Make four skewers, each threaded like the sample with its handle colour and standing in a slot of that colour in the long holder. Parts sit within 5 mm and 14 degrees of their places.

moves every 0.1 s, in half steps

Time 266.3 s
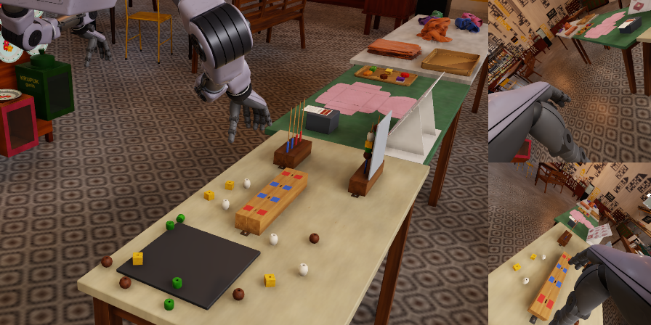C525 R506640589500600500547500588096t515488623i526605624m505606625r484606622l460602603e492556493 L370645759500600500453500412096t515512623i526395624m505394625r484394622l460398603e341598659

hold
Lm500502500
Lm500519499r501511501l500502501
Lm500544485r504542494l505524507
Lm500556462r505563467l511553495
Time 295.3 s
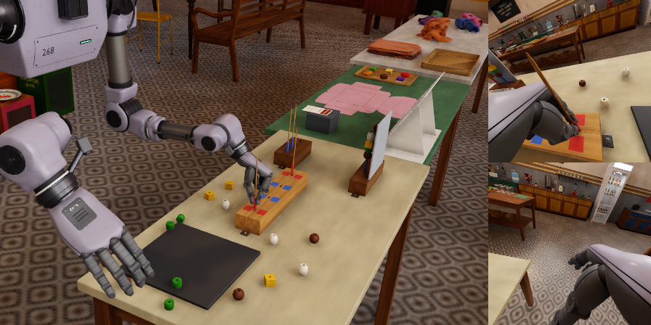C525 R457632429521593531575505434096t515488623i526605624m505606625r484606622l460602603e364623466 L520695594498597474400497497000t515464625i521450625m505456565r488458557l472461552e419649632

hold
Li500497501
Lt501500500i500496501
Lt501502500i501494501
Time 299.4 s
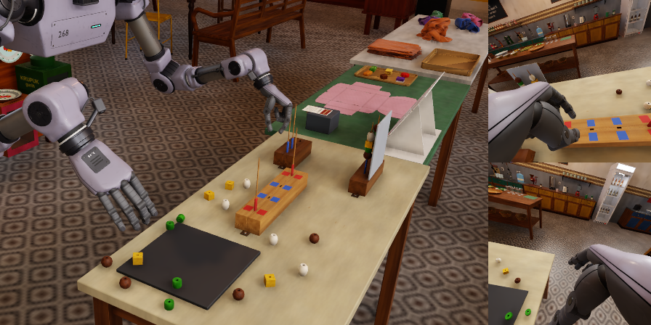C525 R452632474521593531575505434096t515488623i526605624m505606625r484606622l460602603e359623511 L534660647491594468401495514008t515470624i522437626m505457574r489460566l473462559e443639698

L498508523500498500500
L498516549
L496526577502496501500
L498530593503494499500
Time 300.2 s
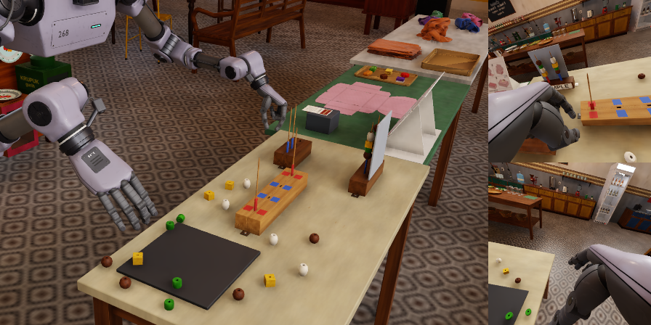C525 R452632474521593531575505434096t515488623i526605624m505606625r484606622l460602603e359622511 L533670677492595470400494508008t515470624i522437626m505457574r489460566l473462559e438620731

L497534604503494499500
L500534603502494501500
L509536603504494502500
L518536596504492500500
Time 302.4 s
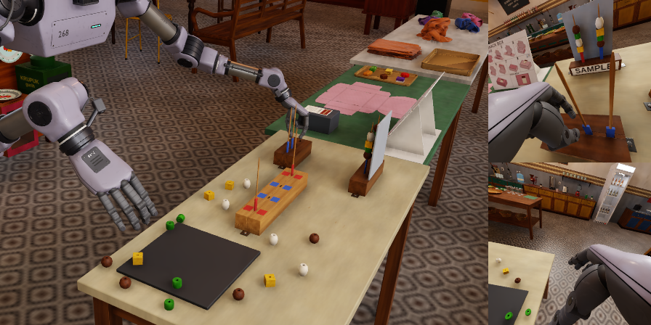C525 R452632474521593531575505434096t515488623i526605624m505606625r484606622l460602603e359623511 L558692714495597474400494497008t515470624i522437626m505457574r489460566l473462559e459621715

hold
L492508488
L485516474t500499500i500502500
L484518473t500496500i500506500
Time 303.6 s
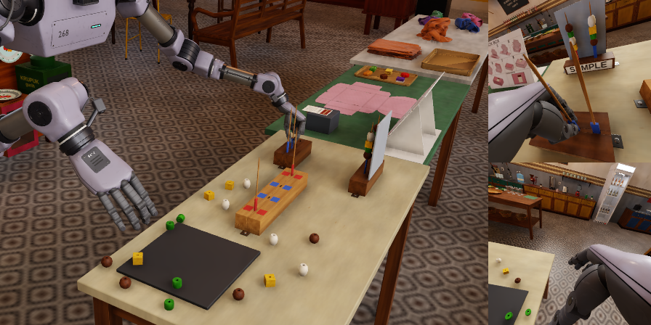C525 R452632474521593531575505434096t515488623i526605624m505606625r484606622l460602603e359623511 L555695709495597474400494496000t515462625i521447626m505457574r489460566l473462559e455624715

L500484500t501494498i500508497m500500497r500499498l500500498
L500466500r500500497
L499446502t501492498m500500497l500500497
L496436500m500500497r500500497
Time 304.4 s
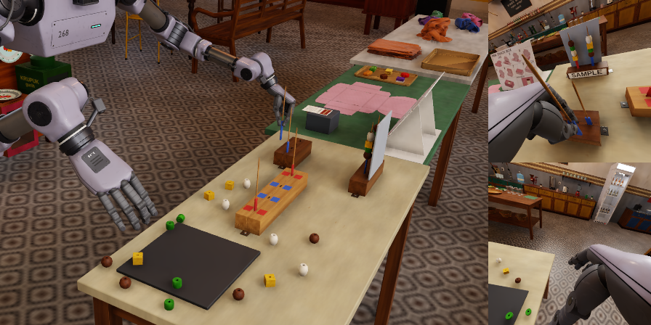C525 R452632475521593531575505434096t515488623i526605624m505606625r484606622l460602603e359622511 L544678708496597476400494495000t514462624i521448626m505457568r489460560l473462555e443612736

L425498438i499507497m500500497r500499498l500499498
L448502411
L474506392
L488504385t502493498m500499499r500498499l500499499
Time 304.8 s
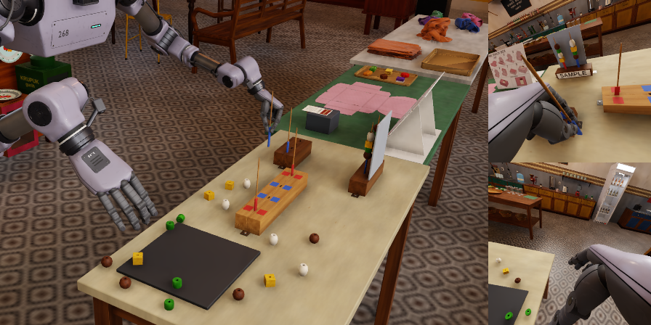C525 R452632474521593531575505434096t515488623i526605624m505606625r484606622l460602603e359623511 L532678689496597474400494494000t514462624i521448625m505457565r488459558l473461553e435616735

L495504384
L497504385500502500500
L497504385
L499504385
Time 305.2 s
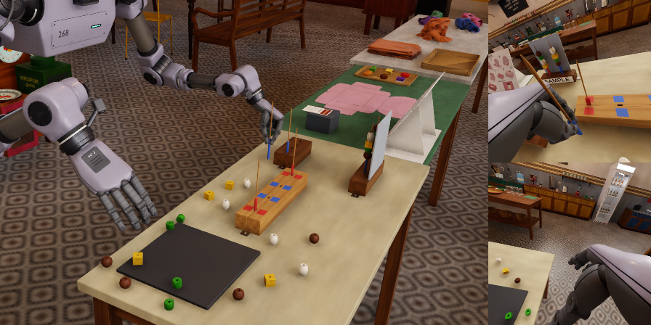C525 R452632474521593531575505434096t515488623i526605624m505606625r484606622l460602603e359623511 L531679665496597474400494495000t515462624i521448625m505456564r488457557l472461552e433637711

L498504387500502500500
L499504385
L498506387
L499506385
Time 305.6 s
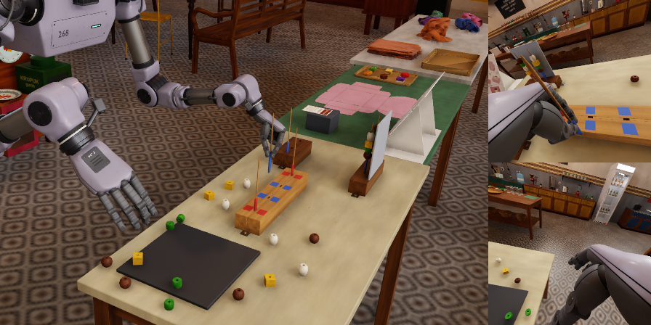C525 R452632474521593531575505434096t515488623i526605624m505606625r484606622l460602603e359623511 L531680644495597474400494496000t515462624i521448625m505456564r488457557l472461552e432646682

L497508385500502500500
L497508389
L498510407
L500512428
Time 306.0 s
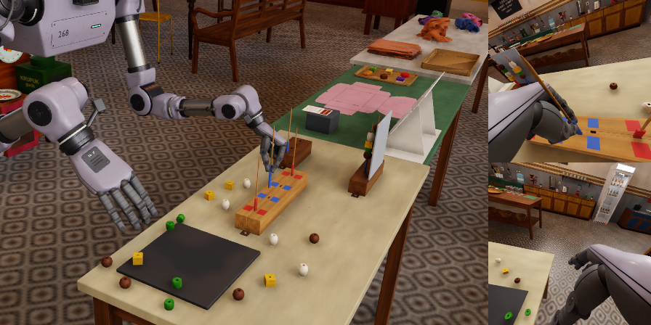C525 R452632474521593531575505434096t515488623i526605624m505606625r484606622l460602603e359623511 L530682621495597474400494497000t515462624i521448625m505456564r488457557l472461552e432646659

L500510452
L499508469
L499504487
hold
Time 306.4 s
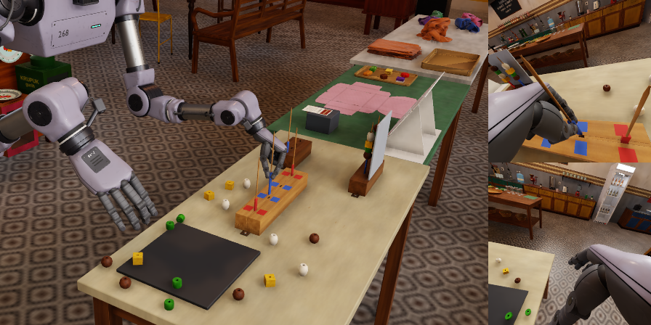C525 R452632474521593531575505434096t515488623i526605624m505606625r484606622l460602603e359623511 L530683614495597474400494497000t515462624i521448625m505456564r488457557l472461552e431644652

L500500500
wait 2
L498504499502502501500
L496510498
L497518497
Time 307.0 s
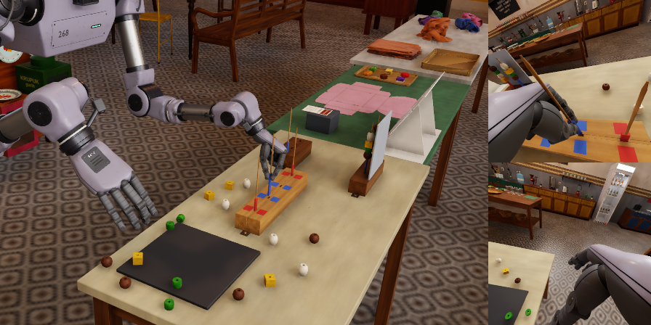C525 R452632474521593531575505434096t515488623i526605624m505606625r484606622l460602603e359623511 L530685613495597475400494497000t515462624i521448625m505456564r488457557l472461552e431644652

L498522499
L500516500
hold
Lt503493498
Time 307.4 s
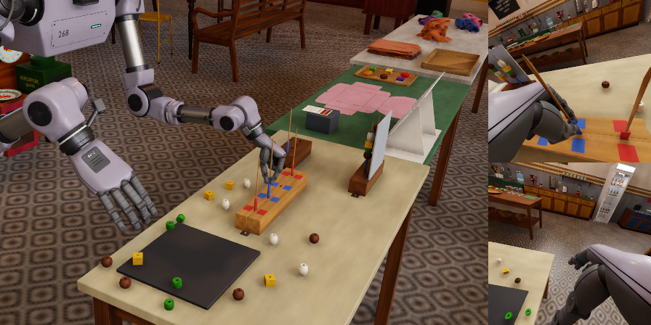C525 R452632474521593531575505434096t515488623i526605624m505606625r484606622l460602603e359623511 L530687613495597475400494497000t515462624i521448625m505456564r488457557l472461552e431644652

L500498500
L500502500
L500518500
L500532500
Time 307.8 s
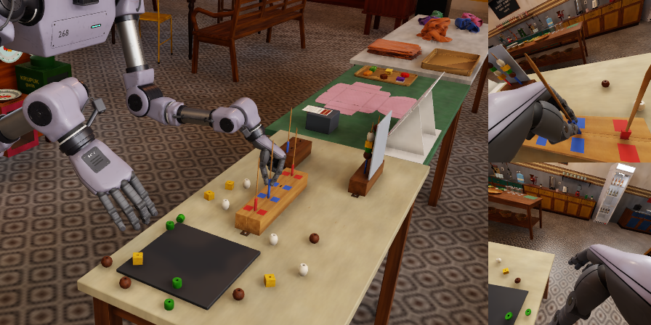C525 R452632474521593531575505434096t515488623i526605624m505606625r484606622l460602603e359623511 L530690613495597475400494497000t515462624i521448625m505456564r488457557l472461552e431644652

L499532502
L500524500t502494498i500505498
L500516500t501498499i500502499
L500510500t500501500i500499500
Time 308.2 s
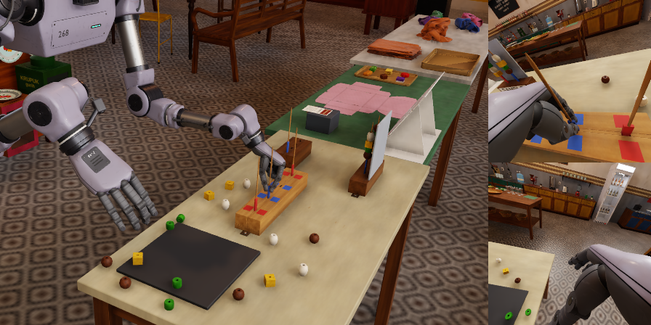C525 R452632474521593531575505434096t515488623i526605624m505606625r484606622l460602603e359623511 L530694613495597475400494497000t515462624i521447625m505456564r488457557l472461552e431645653

L500504500
Lt500501500i500499500
Lt500501500i500499500
Lt500503500i500497500
Lt500506500i500493500m500501503r500501503l500501502
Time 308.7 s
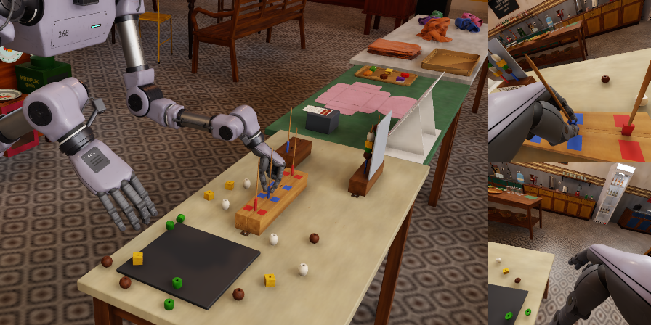C525 R452632474521593531575505434096t515488623i526605624m505606625r484606622l460602603e359623511 L530695613495597475400494497000t515464624i521446626m505456564r488457557l472461552e431645653

Lt500505500m500501506r500501505l500501504
Lt500502500m500501507r500502506l500501505
L500496500m500500506r500501505l500501505
L499480502t500502500i500497500m500500504r500501504
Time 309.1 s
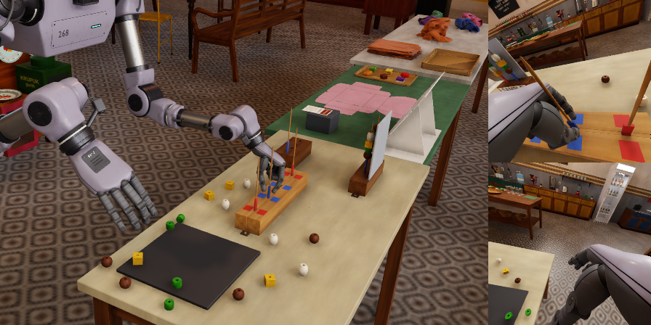C525 R452632474521593531575505434096t515488623i526605624m505606625r484606622l460602603e359623511 L530695613495597475400494497005t515468624i522439626m505457571r489459563l473462556e431645653

L500466511t500502500
L501466542l500500501
L501476575m500500501
L501488601
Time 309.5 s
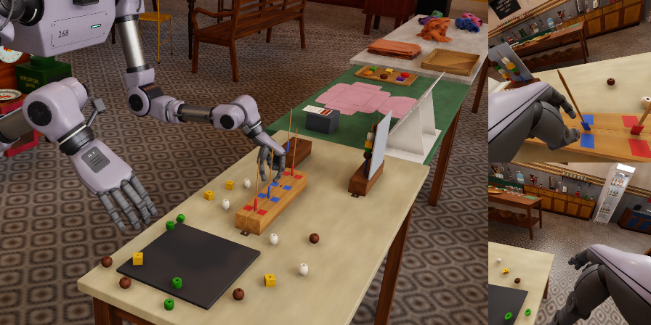C525 R452632474521593531575505434096t515488623i526605624m505606625r484606622l460602603e359622511 L530688621495597475400494497008t515470624i522437626m505457574r489460566l473462559e431646659

L503498611
L503502611498498499500
L503502611
L502504613
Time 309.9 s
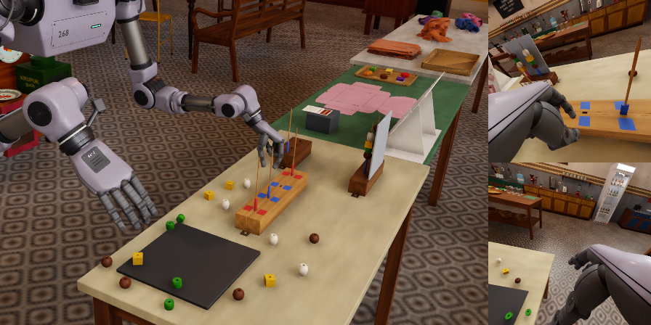C525 R452632474521593531575505434096t515488623i526605624m505606625r484606622l460602603e359622511 L531688644496597474400494496008t515470624i522437626m505457574r489460566l473462559e431646682

L502504613
L502504613
L501504615498500499500
L503504615
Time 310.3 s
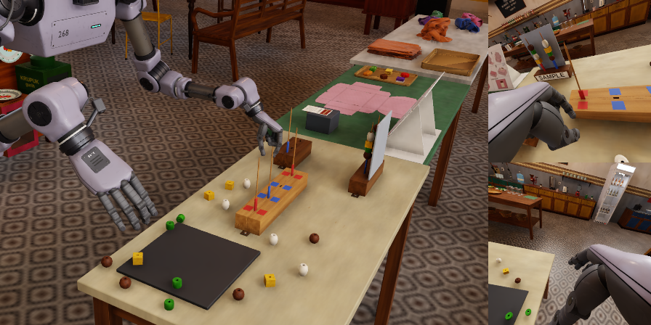C525 R452632474521593531575505434096t515488623i526605624m505606625r484606622l460602603e359622511 L531689668496596474400495497008t515470624i522437626m505457574r489460566l473462559e431639707

L504504614498498499500
L503504611
L506506610
L515504608
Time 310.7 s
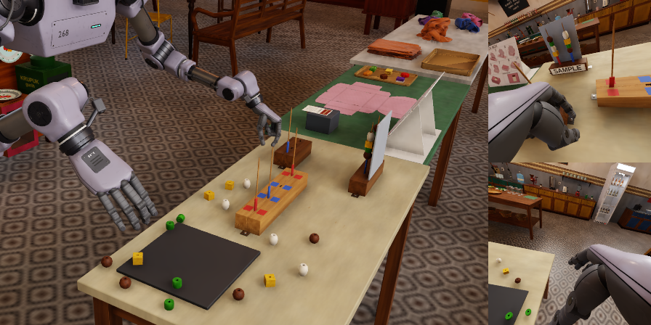C525 R452632474521593531575505434096t515488623i526605624m505606625r484606622l460602603e359622511 L532690689496596473400495496008t515470624i522437626m505457574r489460566l473462559e432625728

L531504602
L557504578
L579506553502500501500
L581506514
